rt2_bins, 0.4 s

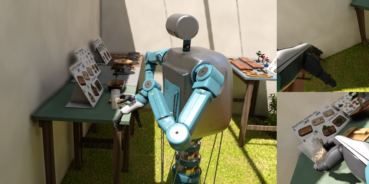R 329 -457 50, 93 34 -17, 34 -94 0, 52, tips 15 12 124, 21 79 125, 4 79 125. L 395 109 121, 0 0 -100, -100 0 0, 96, tips 15 12 123, 21 -106 124, 4 -106 125. Base. Camera 722 1282 678, -29 -91 -30, -96 29 4

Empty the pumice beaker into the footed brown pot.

0 128 126 142 130 129 127 156 128 128 128 128 128 128 128 128 128 128 128 128 128 128 128 0 128 128 128 128 128 128 128 128 128 128 128 128
